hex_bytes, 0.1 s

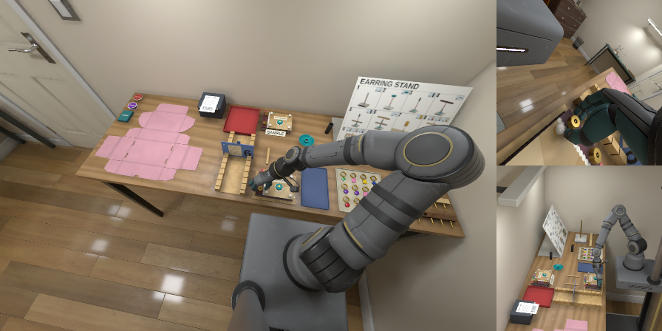R 49 666 284, 0 100 0, -100 0 -7, 27, tips 12 19 104, 18 59 105, 3 59 105. Base. Head 9 60. Camera 708, 0 86 50, 100 0 0

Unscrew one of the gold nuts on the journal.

800800800800800800C6580080D8008007F38007FB7F0800800800800800800
